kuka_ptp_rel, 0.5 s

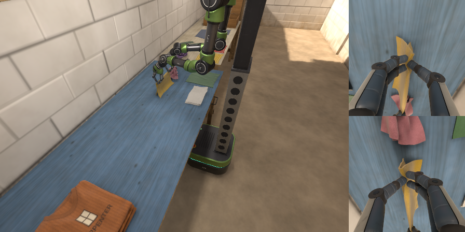R joints -17 -3 91 -18 -46 -155, 513 -114 937, 9 0 -100, -100 1 -9, 0, tips 0 -9 145, 12 6 146, -12 6 146. L joints -18 -3 91 -17 -46 -156, 515 111 938, 9 0 -100, 100 -1 9, 0, tips 0 10 146, 12 -6 147, -12 -6 147. Torso joints 836. Base. Camera -131 1281 1725, 29 -69 -67, -93 -38 -2

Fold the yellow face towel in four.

R: PTP_REL {A1 -2.23, A2 -6.43, A3 3.63, A4 -6.14, A5 6.98, A6 6.50}
L: PTP_REL {A1 -2.64, A2 -6.48, A3 3.60, A4 -7.42, A5 6.54, A6 7.88}
